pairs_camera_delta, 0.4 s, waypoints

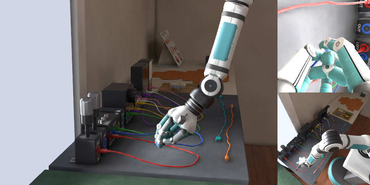R 74 171 1425, -64 75 14, -28 -39 88, 14, tips 0 13 126, 5 -8 143, 2 14 146, 14 -10 105, 22 8 81. Base. Camera 519, 0 -98 -21

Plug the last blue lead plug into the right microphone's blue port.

position x=-66 y=+1 z=+14 rotation rx=-0.3 ry=+11.0 rz=-0.7 grip=+3 thumb thumb_x=+0 thumb_y=+15 thumb_z=-26 index index_x=-6 index_y=+11 index_z=-5 middle middle_x=-2 middle_y=-14 middle_z=-7 ring ring_x=-2 ring_y=-7 ring_z=-10 little little_x=-1 little_y=-1 little_z=+12
